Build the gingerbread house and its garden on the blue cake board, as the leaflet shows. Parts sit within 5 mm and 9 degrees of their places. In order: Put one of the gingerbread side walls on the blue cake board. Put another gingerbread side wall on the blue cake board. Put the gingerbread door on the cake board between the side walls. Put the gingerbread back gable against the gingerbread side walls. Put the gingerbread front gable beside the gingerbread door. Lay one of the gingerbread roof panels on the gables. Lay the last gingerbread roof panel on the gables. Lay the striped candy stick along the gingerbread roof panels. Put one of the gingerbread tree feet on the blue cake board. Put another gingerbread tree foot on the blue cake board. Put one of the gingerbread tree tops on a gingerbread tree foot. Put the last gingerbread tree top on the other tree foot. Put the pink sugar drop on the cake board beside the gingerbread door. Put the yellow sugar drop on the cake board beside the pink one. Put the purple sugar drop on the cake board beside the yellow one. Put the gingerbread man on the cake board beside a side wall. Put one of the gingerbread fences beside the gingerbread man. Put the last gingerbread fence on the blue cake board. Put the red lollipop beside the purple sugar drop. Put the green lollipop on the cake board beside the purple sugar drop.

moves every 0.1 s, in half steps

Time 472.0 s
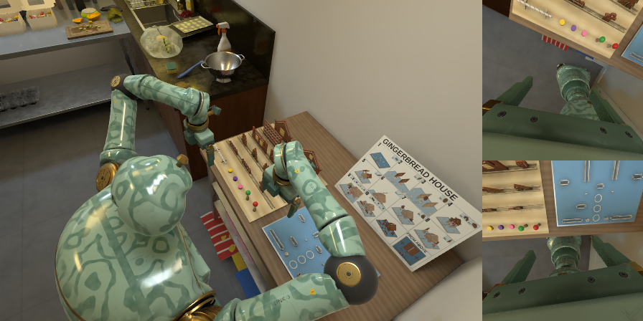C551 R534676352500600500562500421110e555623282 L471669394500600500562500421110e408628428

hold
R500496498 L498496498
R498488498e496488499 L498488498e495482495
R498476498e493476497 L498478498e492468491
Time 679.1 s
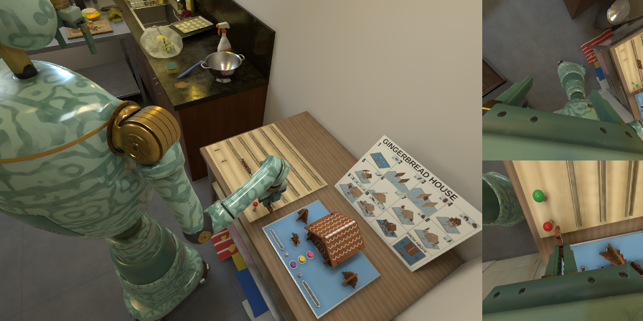C551 R533712366500600500588500547006e476672326 L367610456500600500596500472110e297562436

R541498398e504480446
R539504400e503482453
R535520411
R529538429
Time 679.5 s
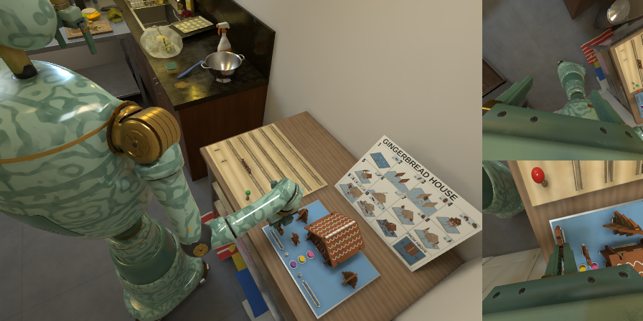C551 R540714348500600500588500547006e476668316 L367610456500600500596500472110e297562436

R518548456
R506546480
R501530494
R498514500
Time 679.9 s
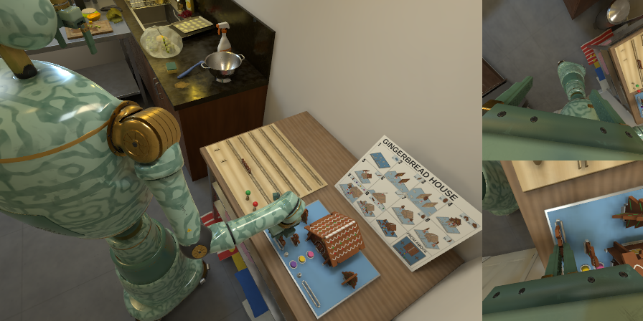C551 R542723342500600499588500547006e476668315 L367610456500600500596500472110e297562436

hold
hold
R500500500
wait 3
R500512500
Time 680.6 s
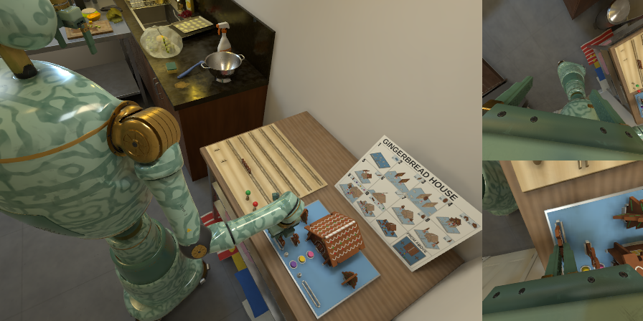C551 R542723342500600499588500547006e475668315 L367610456500600500596500472110e297562436

R500522498500500498500
R500522498
R500516500
R500510500
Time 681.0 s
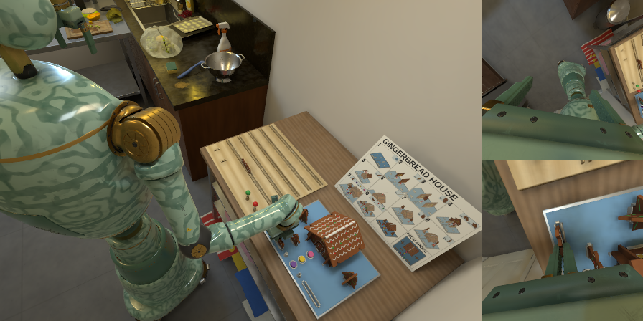C551 R542727342501600499588500547006e475668315 L367610456500600500596500472110e297562436

R500508500
R500506500
R500506500
R500506500502502500500
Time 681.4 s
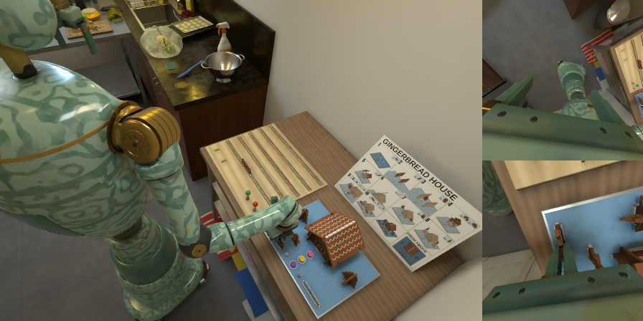C551 R542729342501600499588499547006e475668316 L367610456500600500596500472110e297562436

R500506500
R500504500500500500500
R500504500
hold
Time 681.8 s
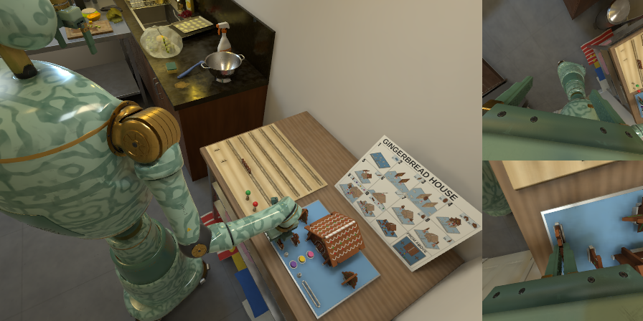C551 R542730342501600500588499547006e475668316 L367610456500600500596500472110e297562436

hold
hold
R500500500500500500512
hold
hold
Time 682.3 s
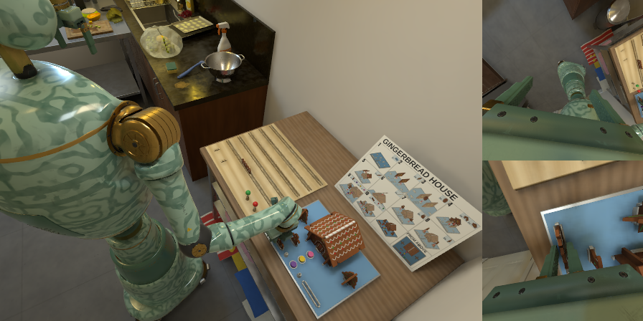C551 R542731342501600500588499547018e475668316 L367610456500600500596500472110e297562436

hold
R500488498
R500468498e496500501
R498448502
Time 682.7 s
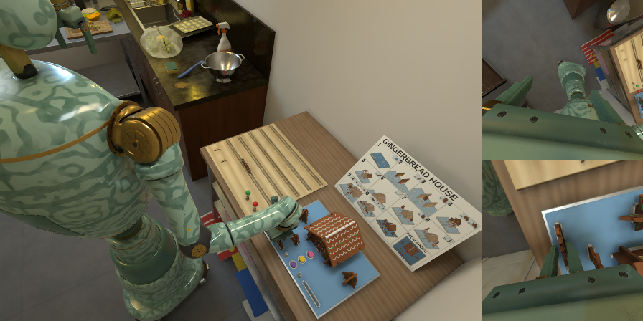C551 R542728342501600500588499547018e474668316 L367610456500600500596500472110e297562436

R496430511
R490430531500500500482
R479448559
R472474583e506516540
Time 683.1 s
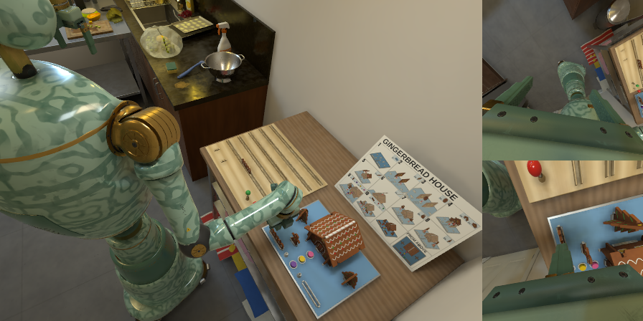C551 R540714348502600500588498547000e475668316 L367610456500600500596500472110e297562436

R468492596e502520553
R465502601500500502500e501518557
R465504601e502516559
R466504596e500514561
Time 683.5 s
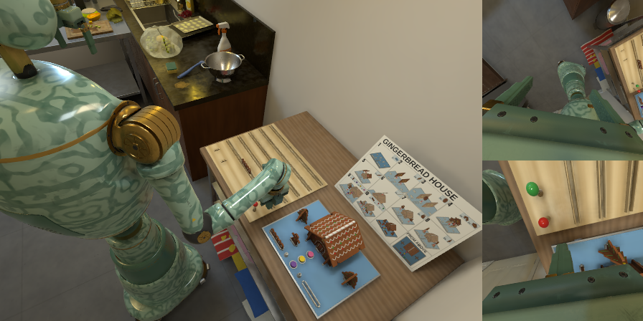C551 R533714369501600500588499547000e475672328 L367610456500600500596500472110e297562436

R467504598
R465506599
R465506599
R467504598
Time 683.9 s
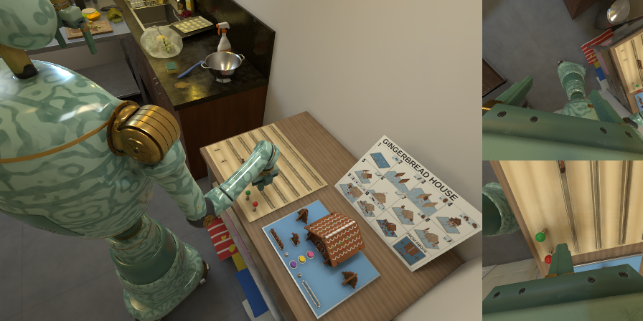C551 R526715391501600500588499547000e475674341 L367610456500600500596500472110e297562436

R467504598
R467504598
R467504598
R467504598
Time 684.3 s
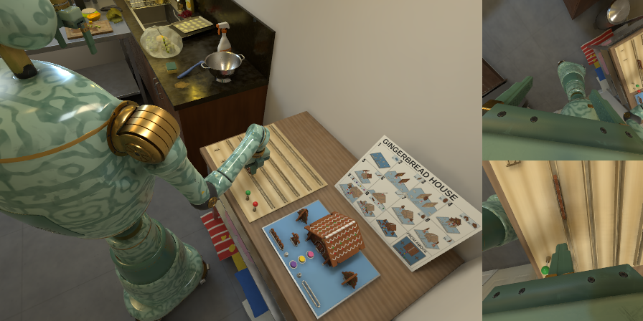C551 R520717412501600500588500547000e476674356 L367610456500600500596500472110e297562436

R466504596
R473510579500500500518
R484520550
R493522524
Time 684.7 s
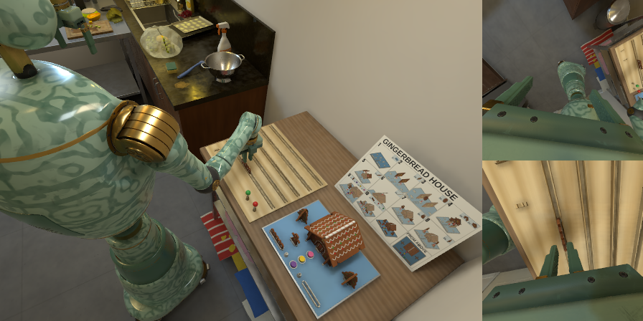C551 R514719429500600499588500547018e477671368 L367610456500600500596500472110e297562436

R497514505
hold
R500500498
hold
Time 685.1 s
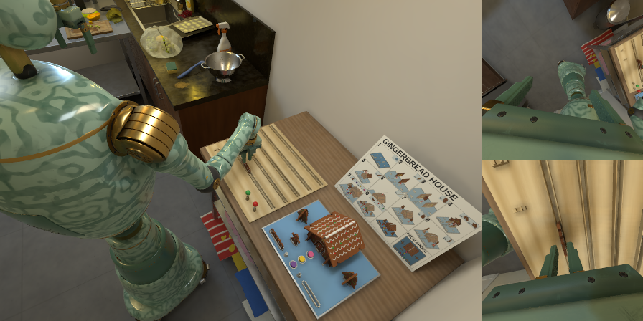C551 R514721430501600500588500547018e477671368 L367610456500600500596500472110e297562436

hold
hold
R500516498500500502500
R500532498
R500538500
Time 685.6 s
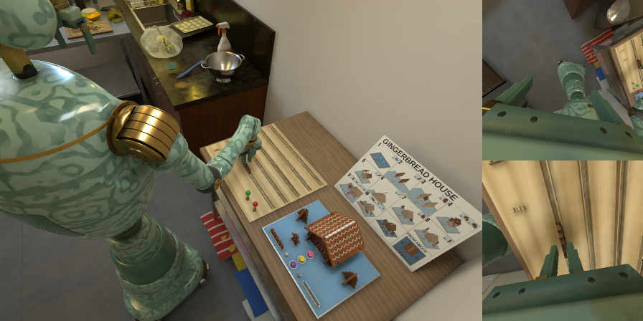C551 R514725430500600499588501547018e478670367 L367610456500600500596500472110e297562436

R500538500
R502532500
R500522498
hold
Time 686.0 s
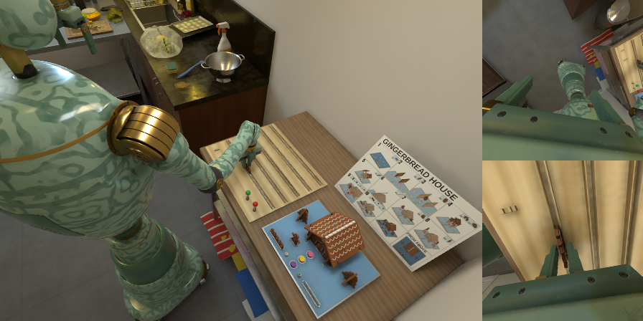C551 R514731430500600499588501547018e479670367 L367610456500600500596500472110e297562436

R500502500
R500500500
R500500500500500500489
hold
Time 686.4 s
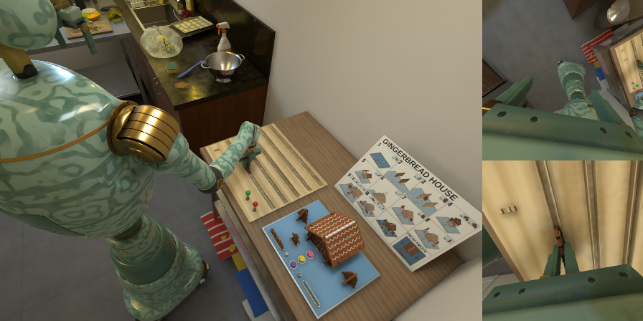C551 R514732430500600500588501547005e479670367 L367610456500600500596500472110e297562436

hold
hold
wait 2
R500484498
R500472498
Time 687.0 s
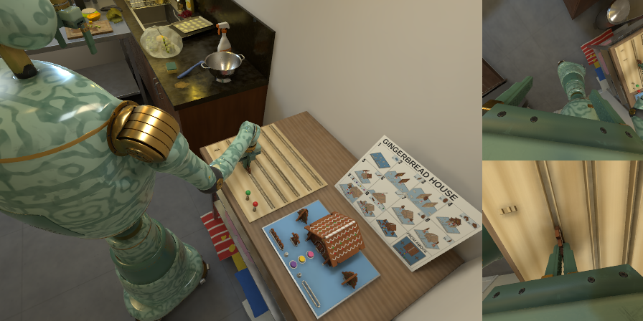C551 R514731430500600500588501547006e479670367 L367610456500600500596500472110e297562436

R500464500
R498466500
R500478500
hold
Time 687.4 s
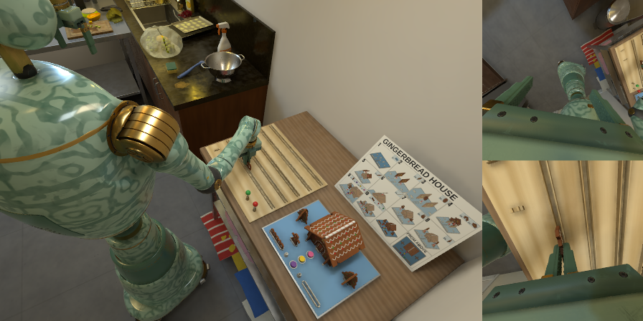C551 R514724430500600500588500547006e478671367 L367610456500600500596500472110e297562436

R500498500
hold
R500494498
R501474496
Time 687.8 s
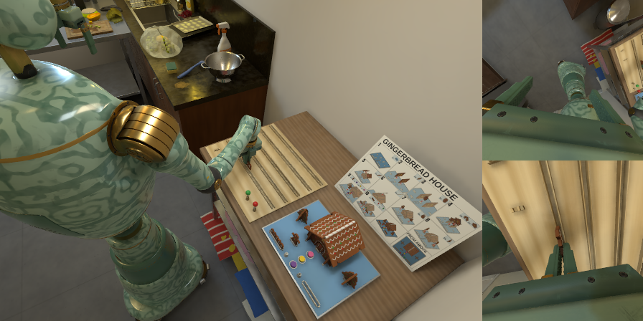C551 R514723429500600500588501547006e478671367 L367610456500600500596500472110e297562436

R505452487
R518448458
R530458427
R538478405
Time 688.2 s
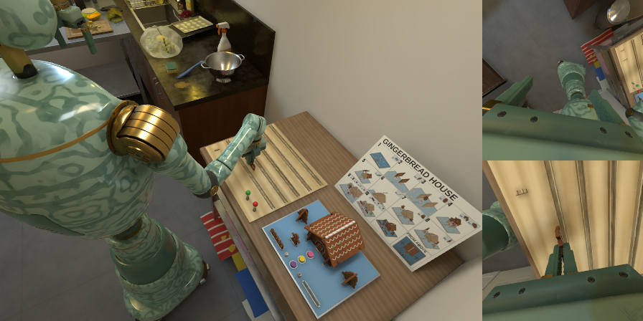C551 R518714419500600500588500547006e476672364 L367610456500600500596500472110e297562436

R542494396
R544502395e503508432
R544504395e505504434
R542502396e509500431
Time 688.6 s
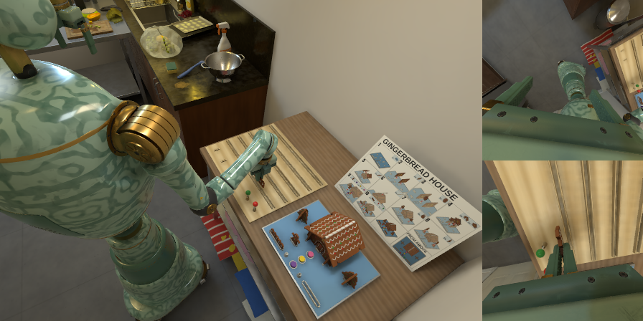C551 R526714399500600500588500547006e476674349 L367610456500600500596500472110e297562436

R542502394e510496429
R542502394e511494431
R544502395e511490434
R544502395e510486437
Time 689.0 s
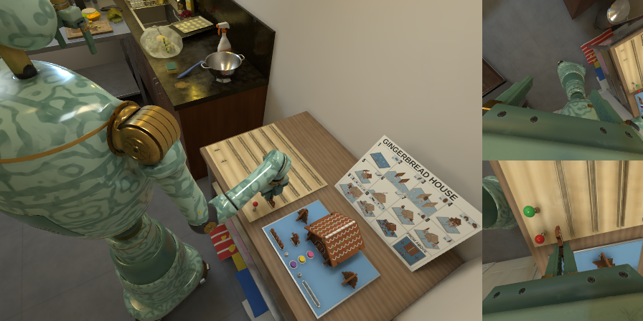C551 R536714374500600500588500547006e478673334 L367610456500600500596500472110e297562436

R543502398e510484439
R542502396e509482443
R542502396e510482447
R542502396e511480451
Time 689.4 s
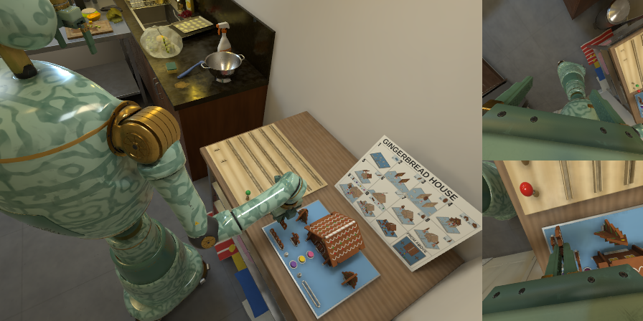C551 R545715352500600500588500547006e480669322 L367610456500600500596500472110e297562436

R542502396e512478457
R542500396e515476460
R542500396e517476462
R542502396e520474465
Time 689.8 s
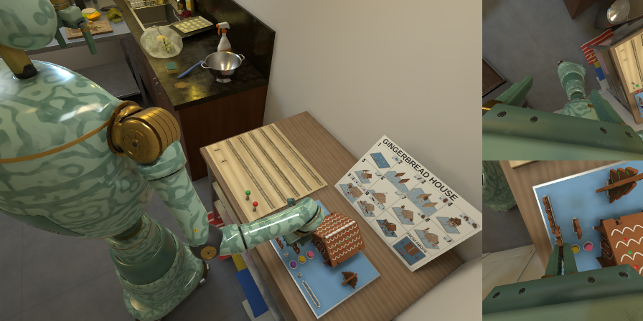C551 R553715329500600500588500547006e483664313 L367610456500600500596500472110e297562436

R542502396e525472471
R542502396e527470474
R542502396
R541508400
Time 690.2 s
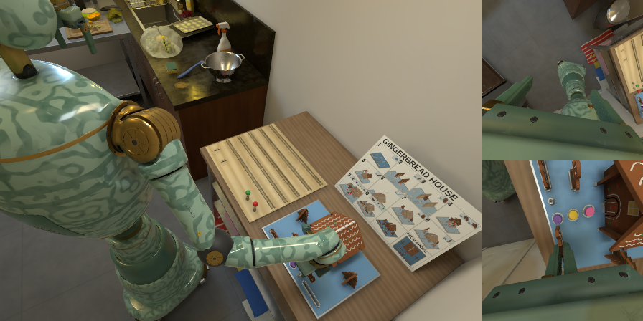C551 R562716307499600500588500547006e489657307 L367610456500600500596500472110e297562436

R537516409
R526530436498500498500
R514538467
R504528489
